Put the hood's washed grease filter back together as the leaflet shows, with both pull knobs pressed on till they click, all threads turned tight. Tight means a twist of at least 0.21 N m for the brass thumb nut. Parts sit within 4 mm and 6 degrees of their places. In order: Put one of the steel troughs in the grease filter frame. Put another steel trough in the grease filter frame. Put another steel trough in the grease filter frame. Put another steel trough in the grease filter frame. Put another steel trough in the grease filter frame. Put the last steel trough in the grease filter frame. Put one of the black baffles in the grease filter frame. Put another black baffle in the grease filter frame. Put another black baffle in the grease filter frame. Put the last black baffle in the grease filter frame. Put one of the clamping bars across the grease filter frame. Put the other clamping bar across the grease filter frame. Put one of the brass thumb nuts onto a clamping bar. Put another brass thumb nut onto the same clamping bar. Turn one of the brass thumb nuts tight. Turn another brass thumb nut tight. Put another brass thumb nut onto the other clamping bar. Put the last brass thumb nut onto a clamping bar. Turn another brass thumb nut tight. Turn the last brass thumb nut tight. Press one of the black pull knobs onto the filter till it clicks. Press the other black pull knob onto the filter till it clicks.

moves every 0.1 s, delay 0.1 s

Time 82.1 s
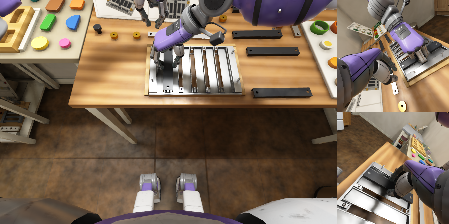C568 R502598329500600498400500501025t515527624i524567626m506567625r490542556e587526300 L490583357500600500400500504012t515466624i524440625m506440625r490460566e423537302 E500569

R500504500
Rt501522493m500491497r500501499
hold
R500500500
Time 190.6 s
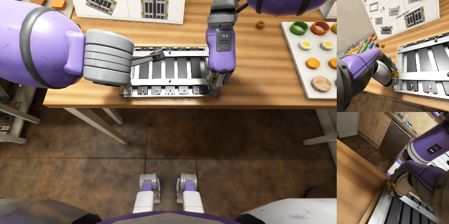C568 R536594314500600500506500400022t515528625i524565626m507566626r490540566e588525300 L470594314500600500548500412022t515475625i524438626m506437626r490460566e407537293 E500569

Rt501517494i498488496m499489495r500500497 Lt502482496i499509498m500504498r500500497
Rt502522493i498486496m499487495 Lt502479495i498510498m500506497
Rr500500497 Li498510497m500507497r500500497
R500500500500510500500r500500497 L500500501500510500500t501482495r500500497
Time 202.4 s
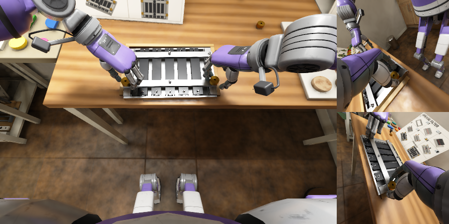C568 R537594312501600499426501567033t515523624i524571626m506571626r490540565e619522267 L471594311499600499405499530033t515478625i524429626m506430625r490460566e393523281 E500569

R500499502500468501500 L500500500501468500500
R500499502500468501500e495506509 L500500500500467500500
R500500501500466500500e494517510 L500500500500466500500e490501486
R500500500500466500500 L500499500500467500500
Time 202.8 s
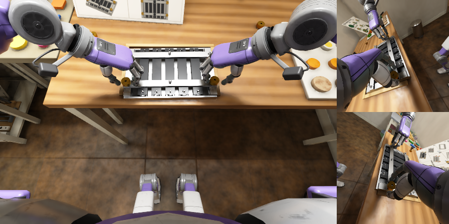C568 R537594313501600500404501529033t515523624i524571626m506571626r490540566e618520270 L471594312499600500401499485033t515478625i524429626m507429626r490460566e387520274 E500569

R499499500500465501500 L500500500500465500500
R499500500500463500500 L500501501500463500500
R500501501500461500500 L500500502501461500500
R500501501500457500500e474503530 L500499502501457500500
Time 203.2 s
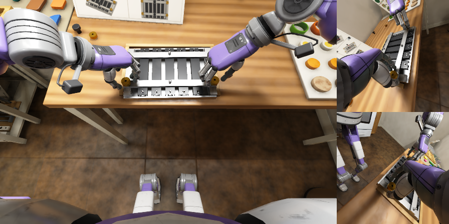C568 R537594313500600500404500471033t515523624i524571626m506571626r490540566e612525278 L471595312499600499426499433034t515478625i524429626m507429626r490460566e385524271 E500569

R500500501500452499500 L500500502501452500500
R499500501500450499500 L499500502501449500500e528518535
R499501500500448499500e464499530 L499500501500448500500
R500500501500452499500 L499500500500452501500
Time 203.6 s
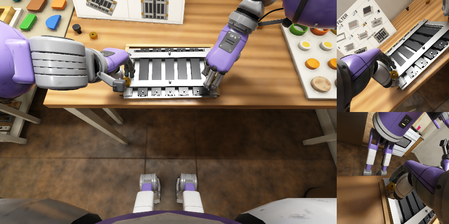C568 R536594313499600500447499415033t515523624i524571626m506571626r490540566e600527291 L471594312501600500488500401034t515478625i524429626m507429626r490460566e393532280 E500569

R499500500500457499500e470493520 L499501500500457502500e539516532
R499500500501472499500 L500500499500471502500
R501500501501489499500 L500500499500489501500e512501509
R501501500
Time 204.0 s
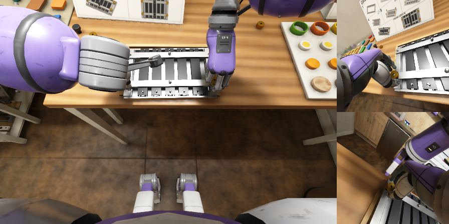C568 R536594313500600500504500400033t515523624i524571626m506571626r490540566e588525299 L470594312501600501546500411034t515478625i524429626m507429626r490460566e407539292 E500569

hold
Ri500498500m500498500 L500500500499500501500t500498500i500502500m500502500
Rt500504500i500494500m500494500 Lt500494500i500506500m500506500
Lt500494500
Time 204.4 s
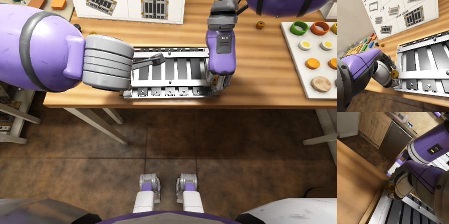C568 R536594313500600500506500400033t515523624i524570626m506571626r490540566e588525299 L470594312500600500548500412033t515477625i524430626m507429626r490460566e408538293 E500569

Rt500504501i500494500m500494500 Lt500494500i500506500m500506500
Rt500504500i500494499m500494499 Lt500499500i500506500m500506500
Rt500499500i500494500m500494500 Lt500498499i500502499m499502499
Rt500504499i499498499m500498499 Lt501489497i499505498m499505498r500500499
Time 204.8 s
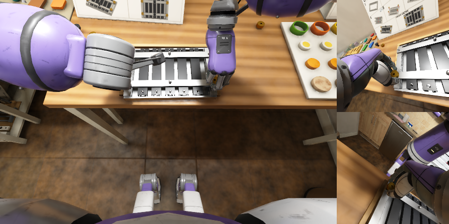C568 R536594313500600500506500400023t515526625i524564626m506564626r490540566e588525299 L470594312500600500548500412022t515473625i524436626m507435626r490460566e408538293 E500569

Rt501513496i499495498m500495497r500500498 Lt502479494i498508497m499508496r500500497
Rt502522494i498491497m499492496r500500497 Lt502476492i498511497m500510496
Rt502524492i498489496m499489495 Li498511496m500510495r500500497
Rr500500497 Lt503477492i498512496m500511495r500500497
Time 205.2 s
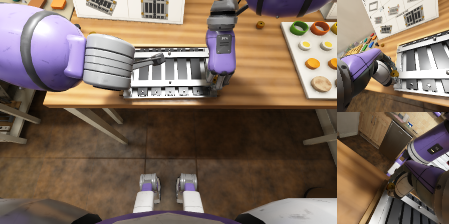C568 R536594313500600500506500400020t515528624i524562625m506563625r490540564e588525299 L470594312500600500548500412019t514471624i524436625m506436625r490460563e408538293 E500569

R500500500500512500500i498488496r500500497 L500500501500512500500
R500500500500528500500t501522493i499489496e517499490 L500500501500528500500r500500497
R500499500500541500500t501515496i499492498m500492497r500500497 L501500500500540499500
R500499500500548500500 L501500500500548499500m499510496r500499497e460480463
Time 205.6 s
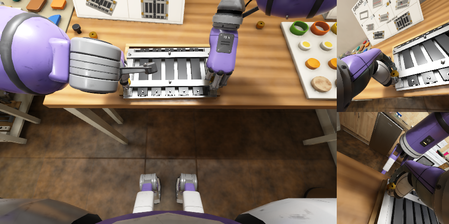C568 R536594313500600500478500402019t515529624i524562625m506563625r490540561e591525297 L470594312499600500522500402019t515471624i524437625m507437625r490460560e403536290 E500569

R500500500500551500500t502516496m500491497r500501497 L501500500500552499500
R501500500501552501500e535497468 L501500499500552500500
R501500500501549501500t502519494i498491497m500490496r500501498 L501500499500549499500r500499498e480481473
R501500500500542501500t503521493i498490496m500488495r500501498 L501501498500543499500e491479487
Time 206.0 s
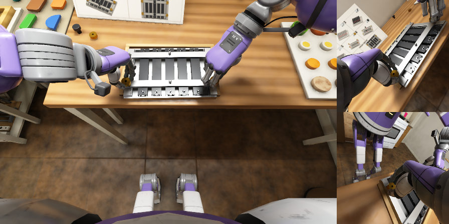C568 R536594313500600500416501445019t514529624i524562625m506564626r490541558e606525286 L470594312499600500448499414019t515470624i524436625m506437625r490459557e388527274 E500569

R501500501500539500500t503522492i498489496m499487494 L501500498500540499500
R502500500500535500500r500501499 L501500498499536499500
R502500500501532500500t503521493 L501500499499533499500
R502500500501532500500i498488496 L501500499500532500500e505496509
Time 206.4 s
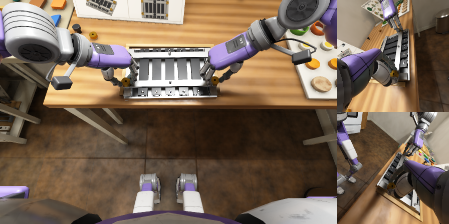C568 R536594312500600499400500499019t515530624i524562625m506564626r490543556e615523274 L470594312500600500410500457019t514470624i524436625m506437625r490458556e386519271 E500569

R502500500500532500500e508494486 L501500499500532500500e505511509
R502500500500534499500 L501500498500534500500e506518510
R502500500500534499500 L501500498500535500500
R502501499500536499500 L501500498500537500500
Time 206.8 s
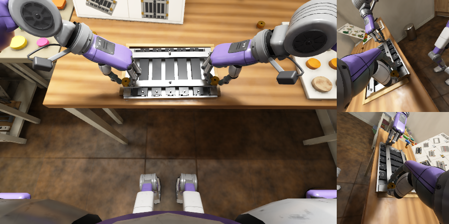C568 R536594312500600499412500547019t515530624i524562625m505564625r490543556e619521268 L470594312500600500400500504019t514470624i524436625m506437625r490458556e389521275 E500569

R502501499501538499500 L501500498500539500500
R502500499501540499500 L501500498500541500500
R502500499500545499500 L501500497499545501500e528503529
R502500500500550499500 L500500498500549501500
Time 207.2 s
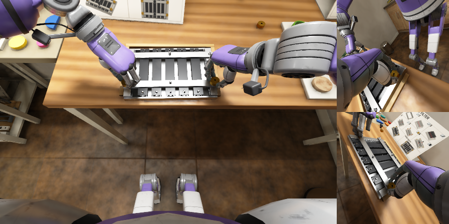C568 R536594312499600499452501588019t515530624i524563625m505564626r490543556e619526267 L470594312501600500420501560019t515471624i524437625m506437625r490458556e396525284 E500569

R502500501501553499500 L500500499500552501500e536499530
R502500500501552499500 L499500499500551501500
R502500500501547499500 L499500499500547501500e533496522
R501500500500540498500e464512531 L499500499500541501500e529491517
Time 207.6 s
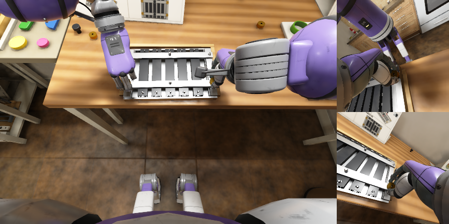C568 R536594312498600500527500596019t517529624i524562625m505563625r490543556e607534283 L470594311502600500482501598019t515471624i524437625m506438625r490458556e410526296 E500569

R501499499500524498500 L499500500501525502500
R501499499500508499500t500522493m500489496
hold
hold
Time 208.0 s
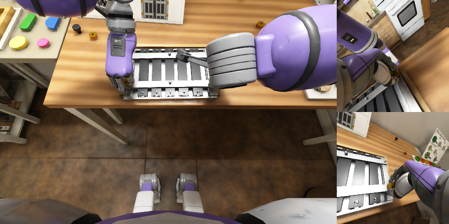C568 R536595313499600500554500584019t516529624i524562625m506563625r490543556e597538291 L470595312500600500512500599019t515471624i524437625m506438625r490458556e418524301 E500569

Rt500511497i499494498m500494497 Lt500488497i499506498m500504498
R501500499t501500500i500501500m500500499 Lt500501500i500501500m500501500
Rt500499500m500501500 Li500499500m500499500
R501500499500496500500t500499500i500502500m500501500 L499500500500497500500t500501500i500498500m500499500
R501500500500482500500t500499500i500502500m500502500 L499500500500483500500t500501500i500498500m500498500
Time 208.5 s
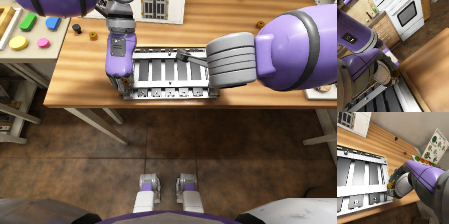C568 R536595313500600500554500584022t517527625i524564626m506564625r490543556e597538291 L470595312500600500512500599022t515473625i524436625m506437625r490458556e418524301 E500569

R501500500500467500500t500498500i500502500m500503500e528484479 L500500499500467500500t500502500i500497500m500497500
R501500499500456500500t499495500i500506500m500506500r500499504 L500500499500457500500t501505500i500495500m500493500r500501504e472500483
R500499499500450500500r500498506 L500500500500451500500t500504500m500495500r500502506
R500499500500448501500t499498500i499504500r500498508 L501499500500448500500t500502500r500502508
